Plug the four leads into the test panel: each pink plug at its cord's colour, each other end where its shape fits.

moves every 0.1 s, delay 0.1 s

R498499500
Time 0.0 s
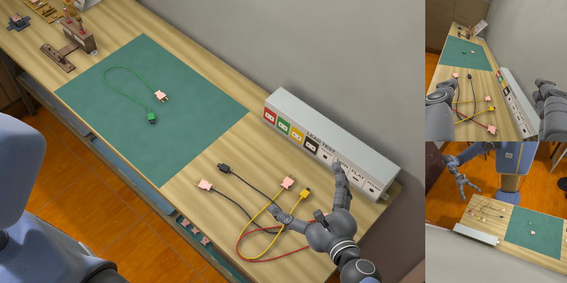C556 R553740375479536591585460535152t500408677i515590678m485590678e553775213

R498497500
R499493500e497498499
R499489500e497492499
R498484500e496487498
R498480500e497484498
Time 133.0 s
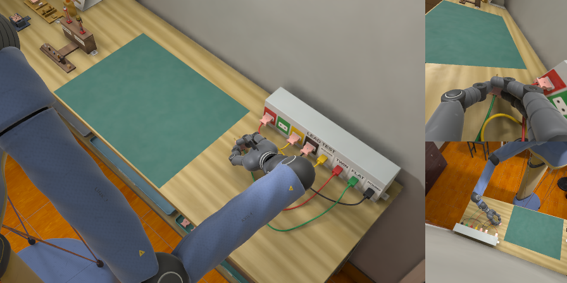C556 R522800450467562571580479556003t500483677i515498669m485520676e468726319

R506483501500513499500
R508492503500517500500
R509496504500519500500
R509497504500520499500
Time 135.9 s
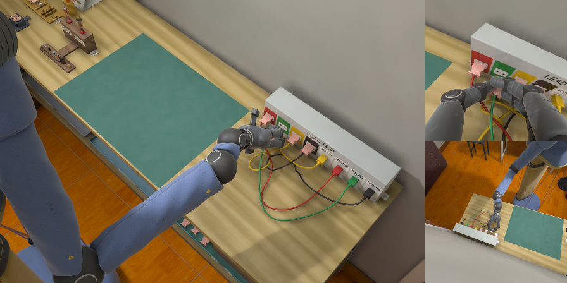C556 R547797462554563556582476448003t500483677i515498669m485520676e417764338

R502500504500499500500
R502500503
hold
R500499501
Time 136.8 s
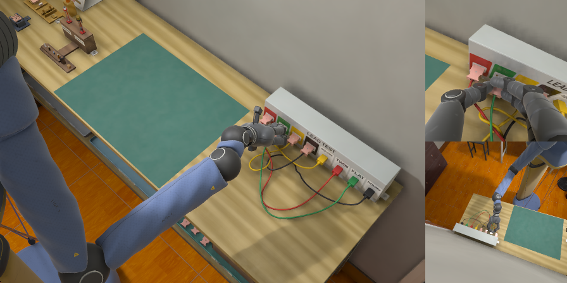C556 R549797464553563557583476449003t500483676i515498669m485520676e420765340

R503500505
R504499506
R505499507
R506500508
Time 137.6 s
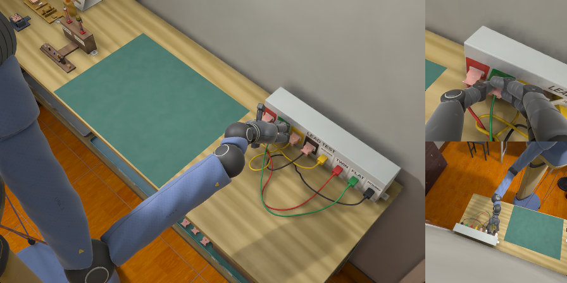C556 R551797466553563556583476449003t500483676i515498669m485520676e423765343

R506501509
R506501509
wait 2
R504501507
R501500504
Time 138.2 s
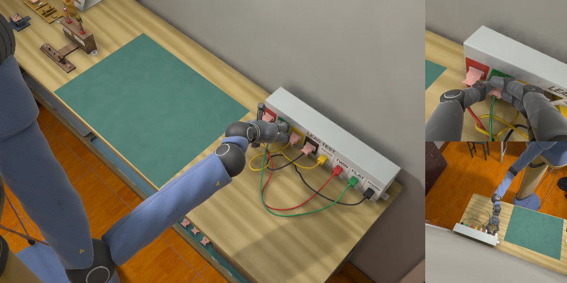C556 R551797466553564556583476449003t500483676i515498669m485519675e424765343

R499500501
R498499499
hold
R498499500
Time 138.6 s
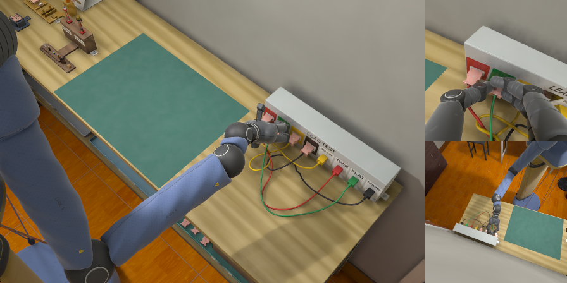C556 R551797466553563556583476449003t500483676i515498669m485520676e422765342

hold
hold
Rt500504499m500493498
R499498499t500499500m500499500
R498496499t500498500i500502500m500501500
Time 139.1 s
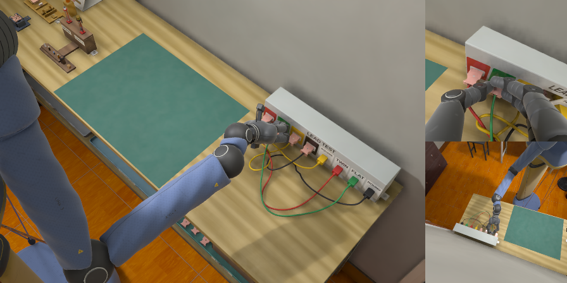C556 R551797466553563557583476449003t500484676i515498669m485520676e422765342

R498494499t500497500i500503501m500503500
R495489496t500497500i500505501m500504500
R491484492t500491499i500515503m500509500
R485478485t500483500i500527506m500517501
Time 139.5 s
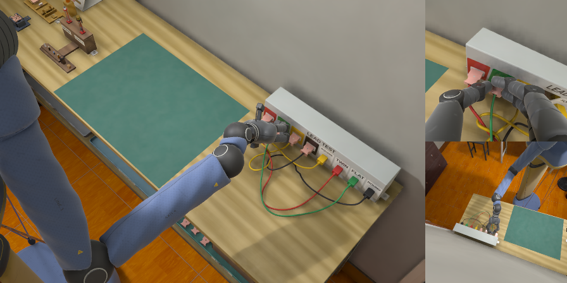C556 R550795465553563557583476449010t500480677i515501670m485523677e421765341

R480473480t500480500i500532507m500520501
R476468475i500525505m500513501e492488473
R474465473i500515502m500504500e493486469
R474466474i500508501m500498500e493485470
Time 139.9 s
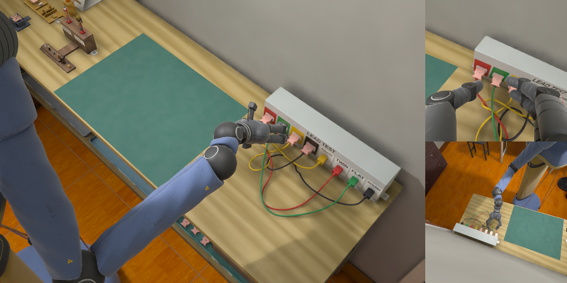C556 R544787459553563556582476449050t500462677i515529676m485541678e417762333

R477470477
R483477483
R489484489
R494492496
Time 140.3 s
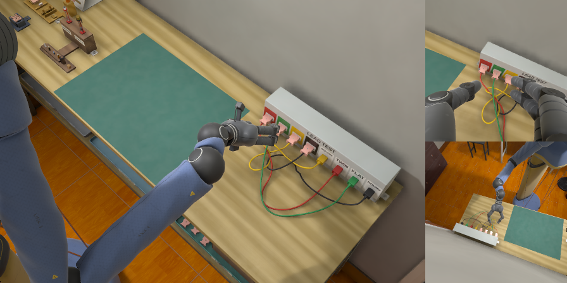C556 R533773448553563556582476449060t500458676i515540678m485541678e413756322

hold
hold
hold
hold
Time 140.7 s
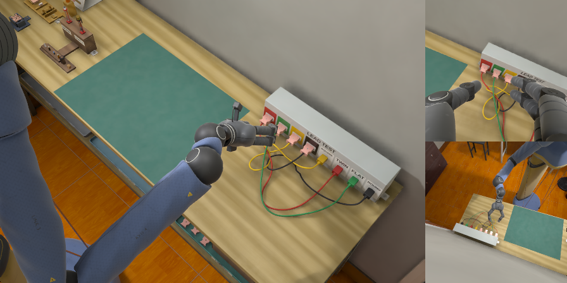C556 R531771446553563557583476449060t500458676i515540678m485541678e413755320

hold
hold
hold
hold
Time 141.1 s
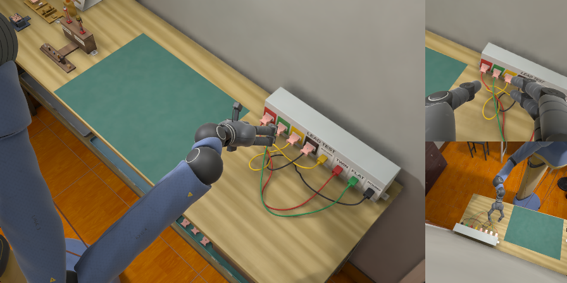C556 R531771446553563557583476449060t500458676i515540678m485541678e413755320

hold
hold
hold
hold
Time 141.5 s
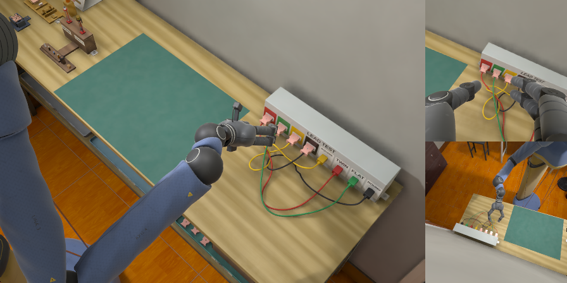C556 R531771446553563557583476449060t500458676i515540678m485541678e413755320

done
